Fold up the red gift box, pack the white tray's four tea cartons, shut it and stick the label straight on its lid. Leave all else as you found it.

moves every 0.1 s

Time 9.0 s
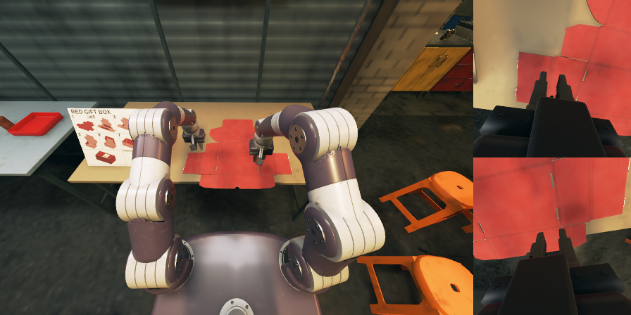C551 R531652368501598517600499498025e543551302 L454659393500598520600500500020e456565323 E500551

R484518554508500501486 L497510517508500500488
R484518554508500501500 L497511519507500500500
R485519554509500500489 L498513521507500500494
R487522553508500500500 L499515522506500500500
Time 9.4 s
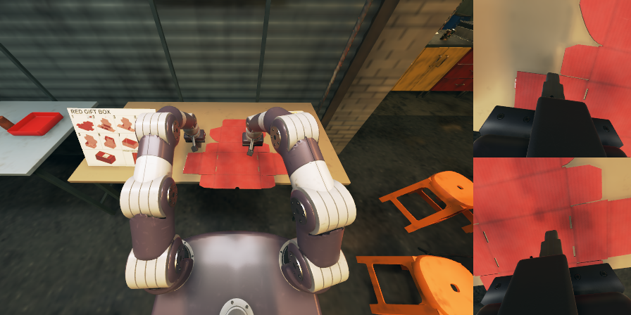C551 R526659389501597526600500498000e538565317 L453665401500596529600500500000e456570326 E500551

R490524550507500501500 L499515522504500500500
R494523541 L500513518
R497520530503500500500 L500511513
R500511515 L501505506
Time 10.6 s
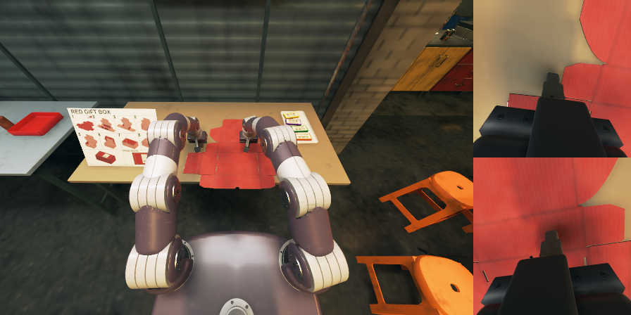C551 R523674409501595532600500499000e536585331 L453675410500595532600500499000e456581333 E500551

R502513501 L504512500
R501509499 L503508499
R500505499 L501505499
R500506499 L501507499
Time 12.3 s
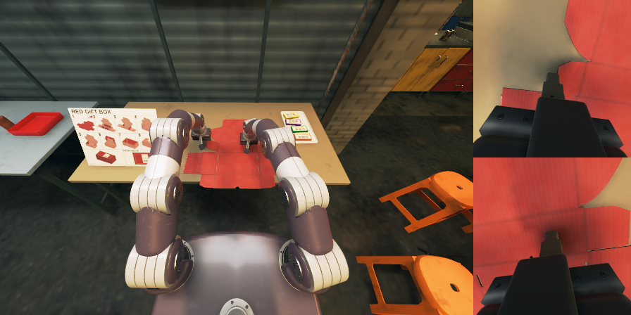C551 R524676410500595532600500500000e536588333 L460667410499594533600501499000e460577332 E500551

L524484499499500498500
L526494499499500494500
L528504499500500490500
L532507500500500488500
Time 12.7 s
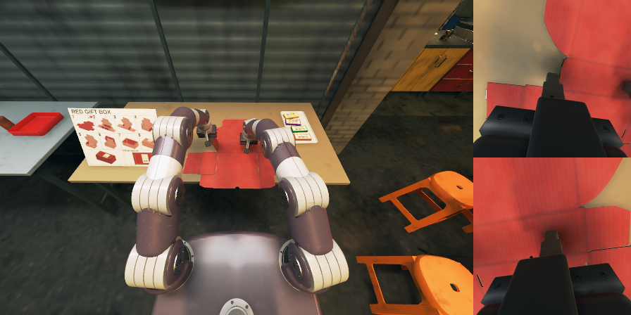C551 R523676410500595532600500500000e536588333 L470664410506594532600494499000e463576331 E500551

L536508499500500487500
L533514500500500488500
L526520500500501490500
L516521500500501494500
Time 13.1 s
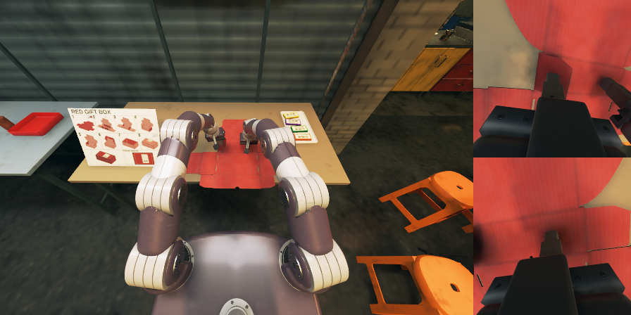C551 R523676410500595532600500500000e536588333 L483670410522592532597477499000e465581333 E500551

L508518499
L504511499
R500506499 L501505500
R500500499
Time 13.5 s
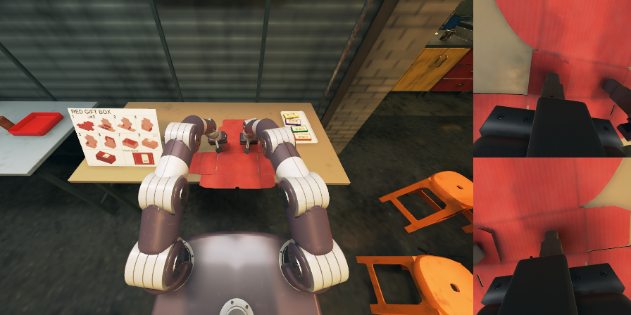C551 R523676410500595532600500500000e536588332 L486675410524592532597475499000e466584334 E500551

R502492499
R510482498
R522476498 L498497499
R538482498 L487481498501500505500
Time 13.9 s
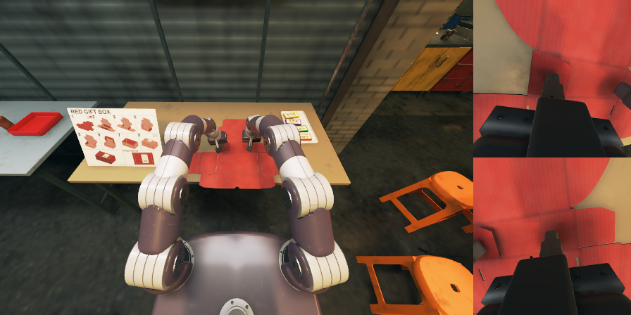C551 R528670409500595532600500500000e539582330 L485675409524592532597475499000e466583333 E500551

R552491498500501500500 L477464497501502510510
R558497498 L480462492501509514500
R558500499 L489469487501517515517
R549504500 L503480483500522513500
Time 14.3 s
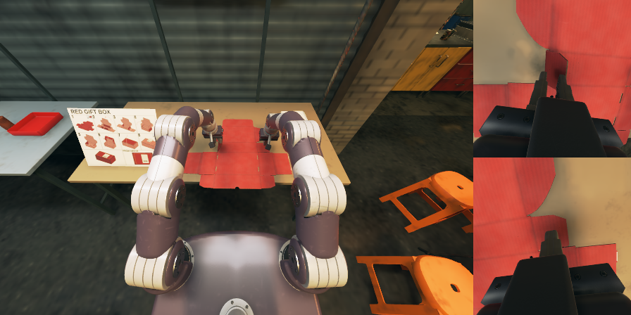C551 R551669409500595532600501499000e551579330 L478661406512594532599493485020e465572328 E500551

R536508500 L515488481500524511511
R519506499 L520493482500525509500
L520495484501526507514
R500499499 L518498489502526504500
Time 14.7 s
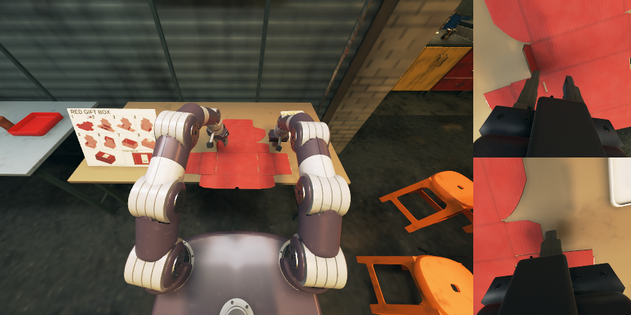C551 R561671408500595532600501499000e556581330 L484658400509595529589505454044e469567323 E500551

R499499499 L518501494503526501515
L518504498504526499500
L517506500504526498515
L517507500504526498500
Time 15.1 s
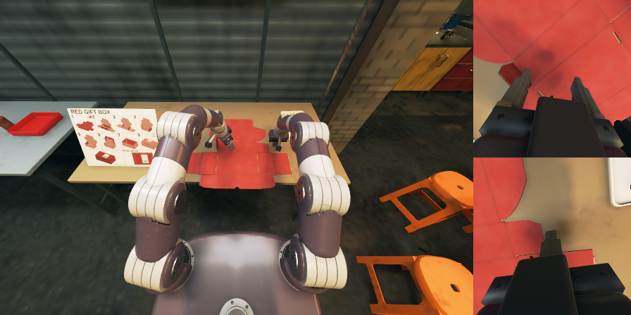C551 R561671409500595532600500499000e556581330 L493659398521594528560510421075e470569324 E500551

L518507500504526498514
L518510500503526497500
L516514500501525497505
L511522500497518497500
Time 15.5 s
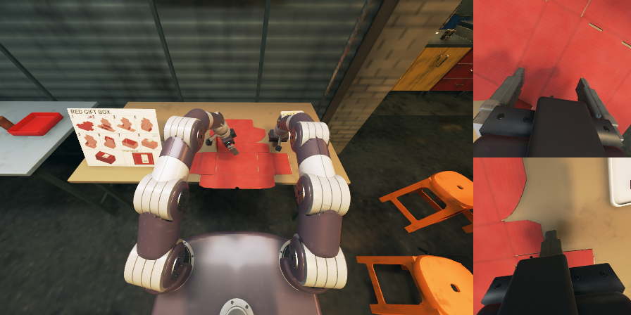C551 R561671409500595532600500499000e556581330 L501664399533592520526512404094e471575328 E500551

L507527500493511498500
L503524500492505498500
L500517499493501499500
L499511498
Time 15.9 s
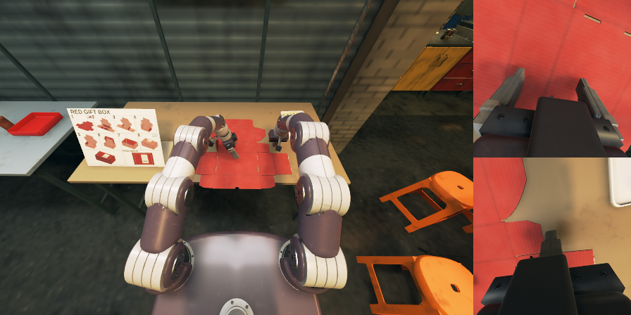C551 R561671408500595532600500499000e556581330 L503674399537593507516502401094e471588334 E500551

L500508499
L500510499
L500511499
L500512499
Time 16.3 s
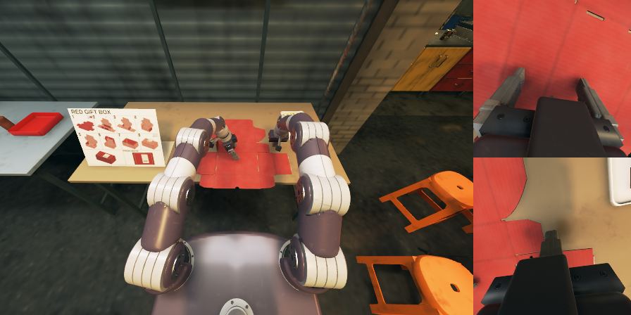C551 R561671409500595532600500499000e556581331 L503676400537593506516500401094e471591336 E500551

hold
hold
L500512499
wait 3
R499499501
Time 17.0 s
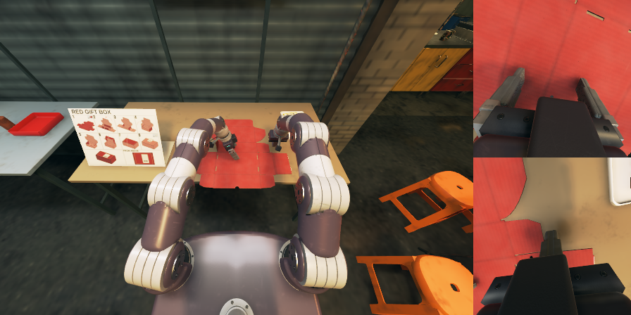C551 R561671409500595532600500499000e556581332 L503676400537593506516500401094e471591336 E500551

hold
hold
hold
R498509501
R496517501
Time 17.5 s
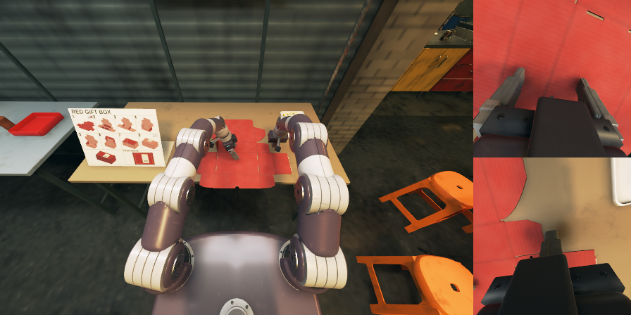C551 R561673410500595532600500499000e556582332 L503676400537593506516500401094e471591336 E500551

R495517501
R495512501
R493506500
R491501500
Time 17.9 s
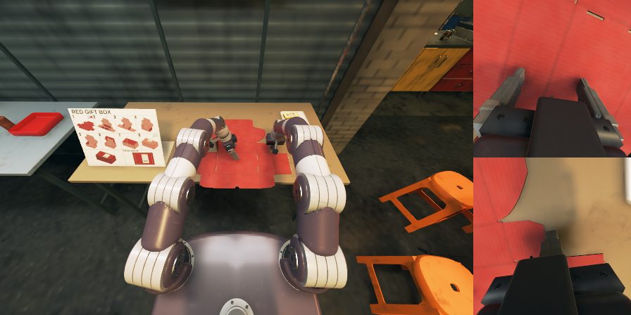C551 R558677410500595532600500499000e555585333 L503676400537593506516500401094e471591336 E500551

R493498500
R495493500
R494487500
R492482500
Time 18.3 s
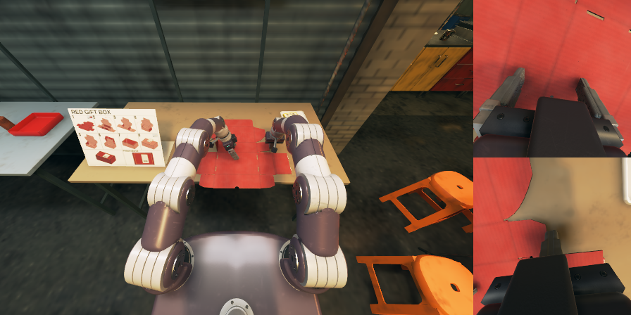C551 R557673410501595532600499499000e553583333 L503676400536593506516500401094e471591336 E500551

R488480500
R485479500
R480480500
R476483500
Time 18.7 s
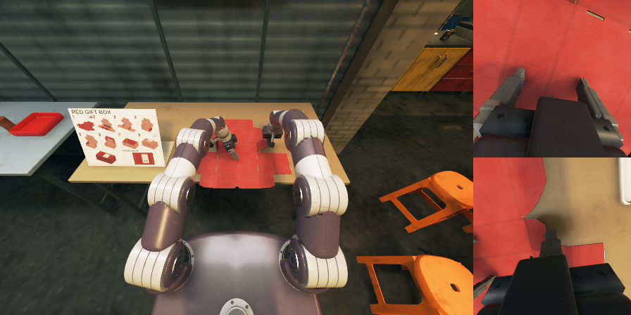C551 R551664410501595532600499499000e551578331 L503676400537593506516500401094e471592337 E500551

R474494500500500505500
R472504500500500510500
R468508501500500513500
R464509500500500513500
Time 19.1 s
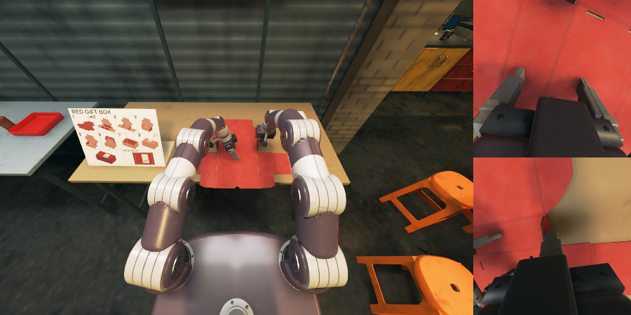C551 R539665410488594533599513499000e548578330 L503676400537593506516500401094e471591336 E500551

R467515500500500512500
R474520501500499510500
R484521501500499506500
R491519501
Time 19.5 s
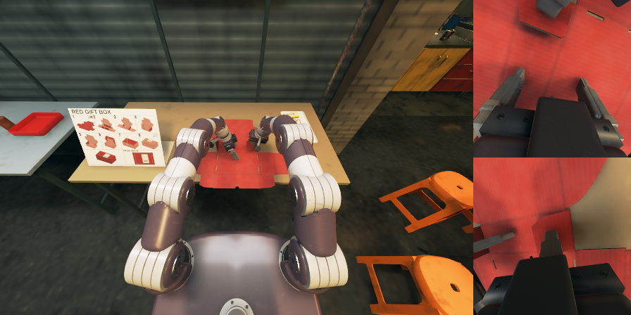C551 R529673410477592532597524499000e546583332 L503676400537593506516500401094e471591336 E500551

R496512500
R499505500
R500502500
hold
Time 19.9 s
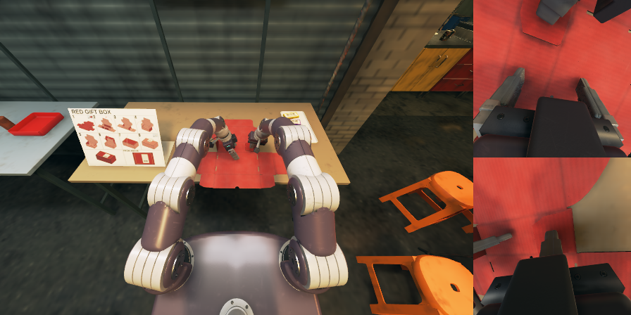C551 R529675410477592533597525499000e546585333 L503676400537593506516500401094e471591336 E500551

hold
R502498500
R514481499500500495500
R526464496500498489500
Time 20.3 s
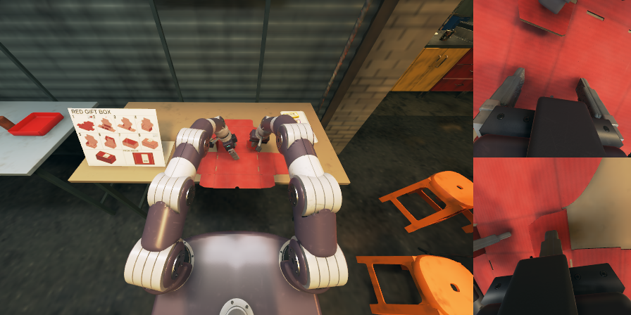C551 R533669409481593533598520500000e547583332 L503676400537593506516500401094e471591336 E500551

R529464485499491486500
R526474473497485484500
R517484463496480484500
R507491457495477486500
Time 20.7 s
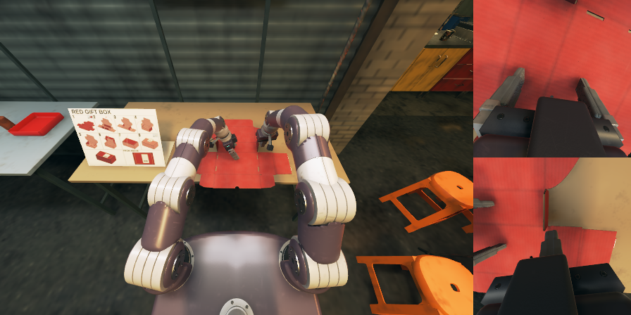C551 R542659397495596527597499523000e548569324 L503676400537593506516500401094e471591337 E500551

R498496456494475489500
R492499456494474490500
R485502458494474492500
R480504458494473495500
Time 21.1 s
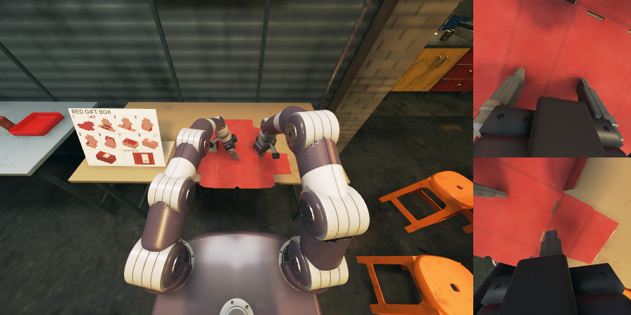C551 R537659378499598519580490558000e545560315 L503676400537593506516500401094e471592337 E500551

R477505458493473496500
R477506458493473496500
R476507458494472496500
R475507459494473497500
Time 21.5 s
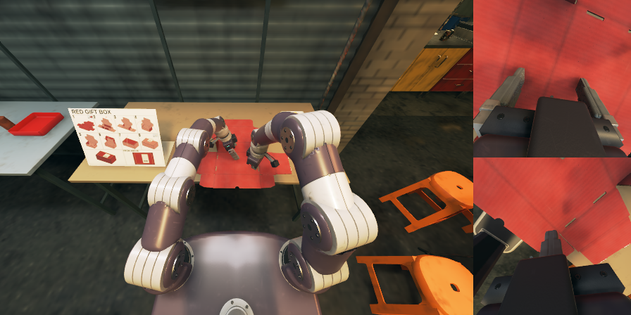C551 R527662360499599510550492586000e540556308 L503676400537593506516500401094e471592337 E500551

R471509459494473497500
R466511460494474498500
R461514464495476499500
R459517469496480499500
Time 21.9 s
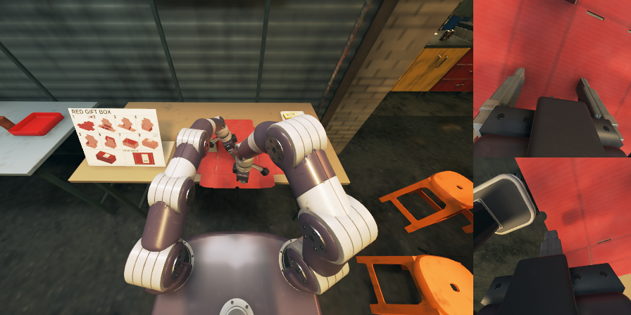C551 R512668344500600503516497599000e532556303 L503676400537593506516500401094e471592337 E500551

R463516476497484500500
R470512482497488501500
R483507490498493501500
hold
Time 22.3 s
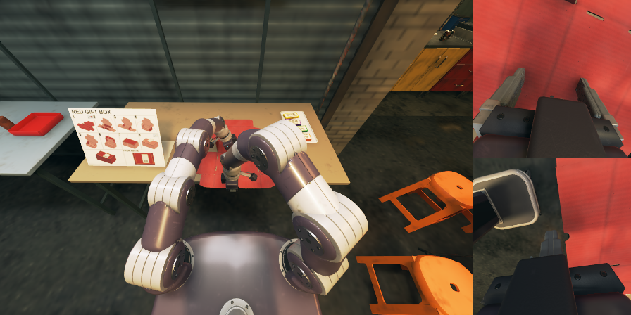C551 R502672337501600500501500600000e525559302 L503676400537593506516500401094e472592337 E500551

R499500500
hold
R500502501
R500510504
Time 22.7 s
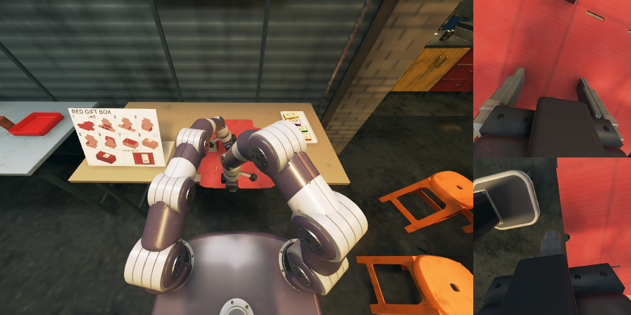C551 R501672337500600500501500600000e524559303 L503676400537593506516500401094e471592337 E500551

R500517506
R499516506
R499512506
R500506508
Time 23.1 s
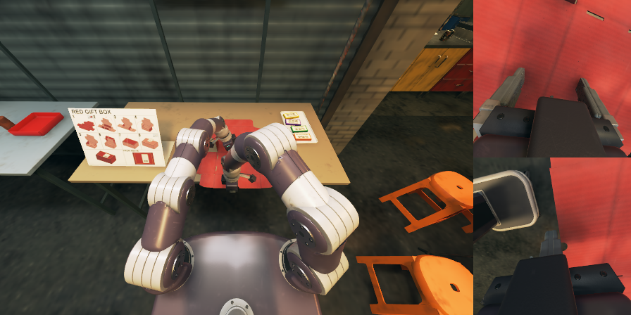C551 R501679340500600500501500600000e522564307 L503676400537593506516500401094e472591336 E500551

R501501510
R500497507
R500493506
R499485507
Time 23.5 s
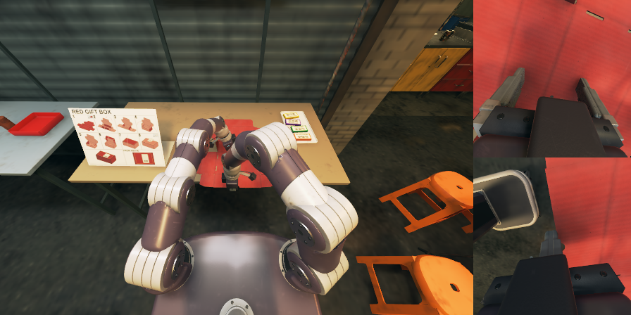C551 R502677341500600499501501600000e523564308 L503676400537593506516500401094e471592337 E500551

R499479509
R499477513
R499477516
R499479520
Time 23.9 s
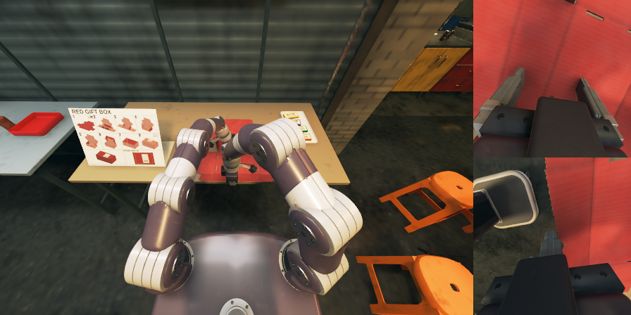C551 R502667345501600498501502600000e525560306 L503676401537593506516500401093e471592337 E500551

R500483522
R501488524504500501500
R504495524507500501500
R508501523508500503500
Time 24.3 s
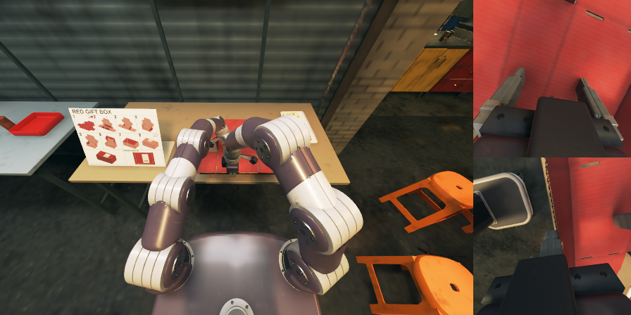C551 R503662353500600503501497600000e527558306 L503676401537593506516500401093e472592337 E500551

R512504520509500505500
R514502517509501507500
R516502517509501507500
R522503524510501509500
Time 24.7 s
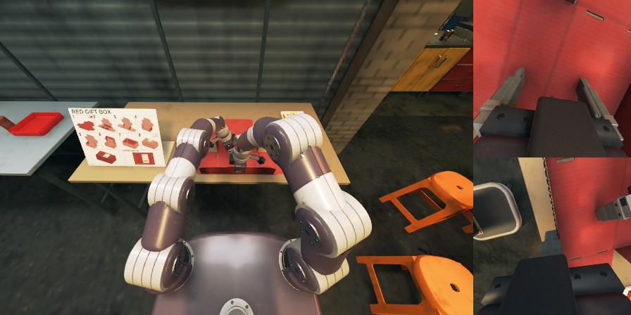C551 R509664360489598516502484599000e532557306 L503676400537593506516500401093e472592337 E500551

R530506530510501512500
R531510531506501510500
R525514528501501507500
R516516522499500503500
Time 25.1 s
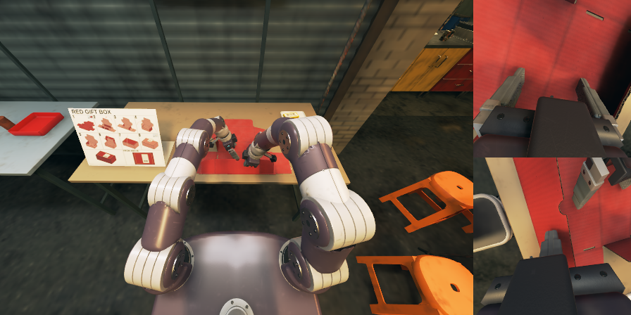C551 R519668371476595521506480598000e541562312 L503676400537593506516500401093e471592337 E500551

R509516515499500501500
R506514510
R505514507500501499500
hold
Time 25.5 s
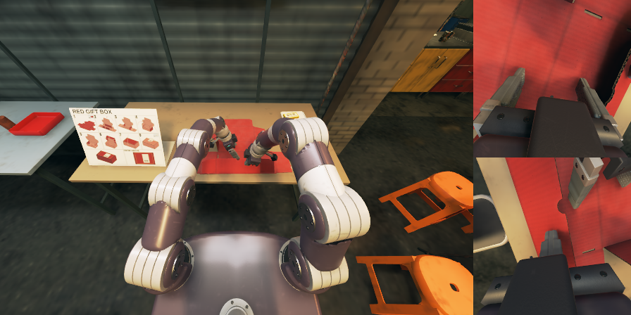C551 R520670374475595520506481598000e543566316 L504676401538592507517500401093e472592338 E500551

hold
R505511504
R505508502500500498500
R506495493500500495500
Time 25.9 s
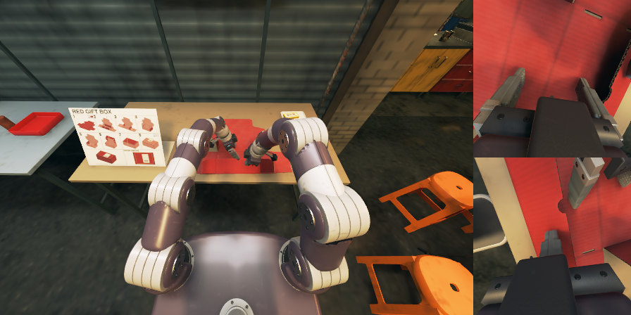C551 R521670374476595520505481598000e543566316 L504676401538592507517500401093e472592337 E500551

R508482481499501493500
R510479470498501492500
R513483464498500491500
R518494462496499490500
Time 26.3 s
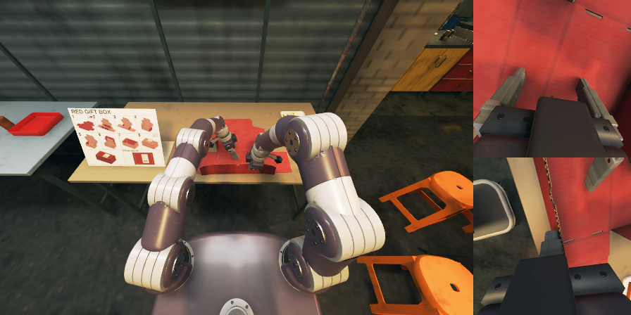C551 R525662360487597518503482598000e542556306 L503676400537593506517500401093e471592336 E500551

R524503463494499490510
R529510467494500491508
R533514472494500493514
R536517481494500495500
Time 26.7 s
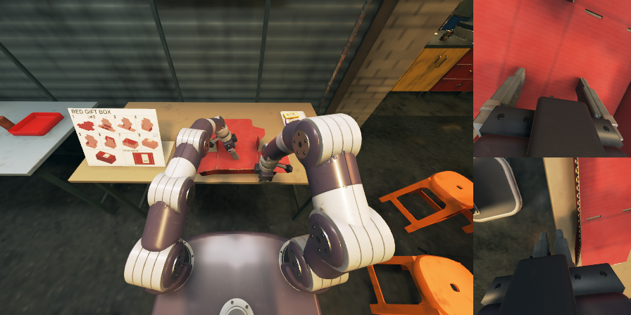C551 R538667347498599510501490599020e545553301 L503676400537593506517500401093e471592336 E500551

R537519490495500497516
R532517495496500498500
R524513498497500499500
R514507499
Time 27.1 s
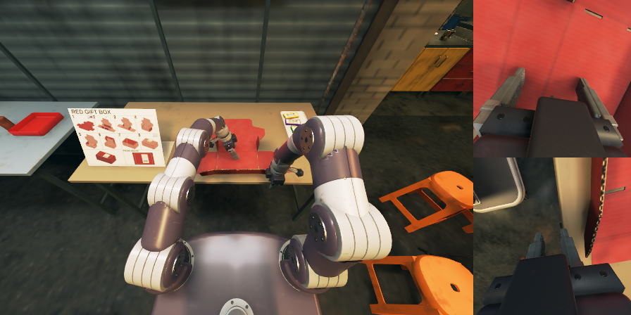C551 R550674345499600505501495600030e550557306 L503676400537593506517500401093e471591336 E500551

hold
hold
R499500500500500499500
hold
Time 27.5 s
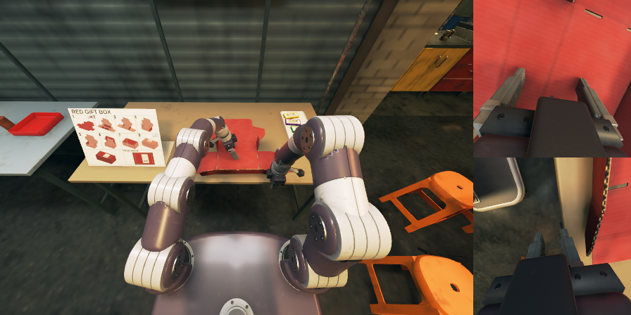C551 R551674345500600505501495600030e551557306 L503676400537593506517500401093e471592336 E500551

hold
R503500505502498500540
R505500513505497500540
R503499525507498500540
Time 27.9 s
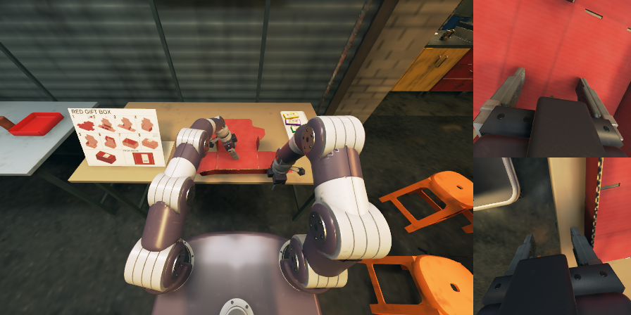C551 R552674349500600510498490599071e551557307 L503676400537593506517500401093e471591336 E500551

R498499535507499500500
R488499537507500500500
R477499533506500500500
R464498522504500500500
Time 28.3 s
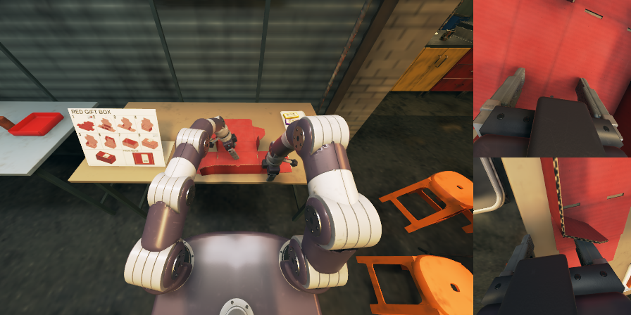C551 R547674362500598518498482598072e549561311 L503676400537593506517500401093e471591336 E500551

R456499510502500500494
R457499501
R463500496500500501470
R475501497495500501500
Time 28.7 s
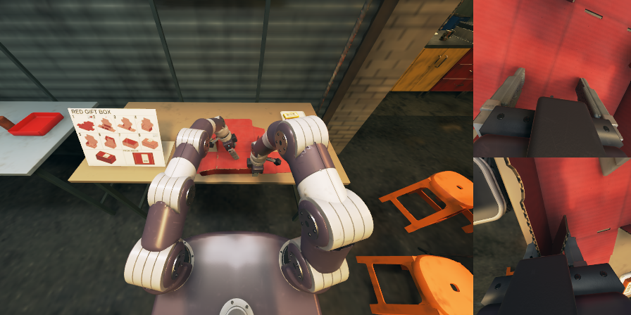C551 R528673364500598519498481598036e539562312 L503676400537593506517500401093e471592336 E500551

R488503499489500500474
R496503501487500500500
R498502500487499500500
R499502499492499501500
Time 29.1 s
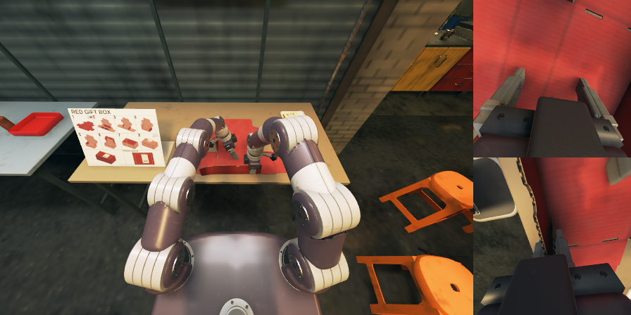C551 R526674364501600501499499600015e537566317 L503676400537593506517500401093e471591336 E500551

hold
hold
hold
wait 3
R500499499499498500530
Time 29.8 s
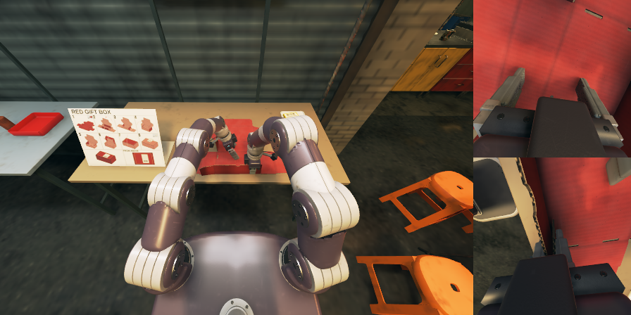C551 R527674364500600501499499600015e538566317 L503676400537593506516500401093e471591336 E500551

R503489499
R507474500500499500540
R511458500502499500540
R512450500505501500540 L500512498
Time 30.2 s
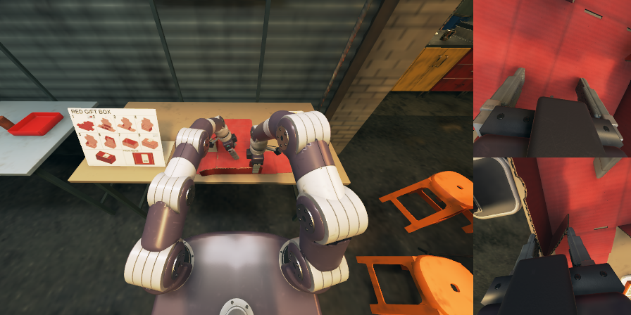C551 R530661364500600503499497600060e540560313 L503676400537593506517500401093e471591336 E500551

R496518499499500500515 L501498499498500500500
hold
hold
R494538498496499500500 L500500499
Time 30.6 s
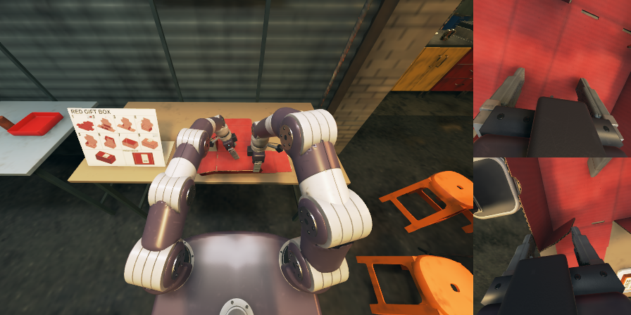C551 R529660365500600503499497600068e541557310 L503676400537593504517498401094e471592336 E500551

R494538498
R500499501500500500500 L500500500
hold
R501500500501500500503
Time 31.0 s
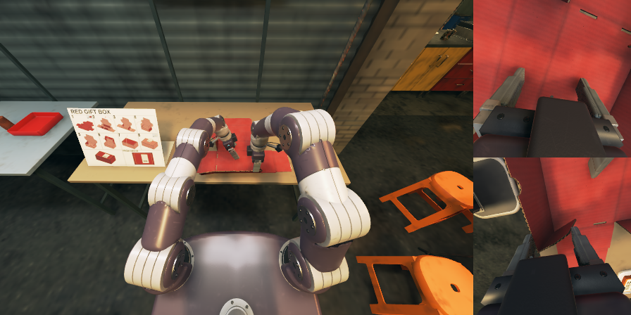C551 R529659364500600502499498600066e540558310 L503676399537593504516498401094e471592335 E500551

hold
hold
L500499499
R500495499500500500497 L500495500503499501500
